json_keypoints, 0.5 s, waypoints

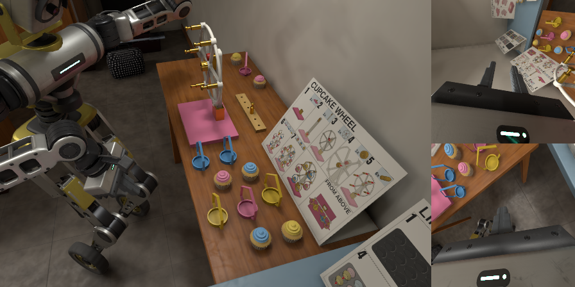R 437 -201 209, 28 29 -91, 34 -92 -19, 0. L 386 203 546, 73 -59 -34, -9 41 -91, 32. Base. Camera 786 -503 768, -30 65 -70, 91 41 0
{"right": {"points": [403.9, -236.4, 319.2, 434.0, -192.2, 211.4, 440.9, -210.6, 207.6]}, "left": {"points": [298.3, 273.6, 586.9, 383.9, 213.8, 522.1, 388.8, 192.4, 569.7]}, "base": [0.0, 0.0, 0.000]}

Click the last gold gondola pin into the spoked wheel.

{"right": {"points": [404.0, -236.4, 319.5, 434.1, -192.1, 211.6, 440.9, -210.5, 207.9]}, "left": {"points": [421.8, 380.0, 482.0, 491.0, 311.0, 408.2, 516.1, 308.9, 449.5]}}
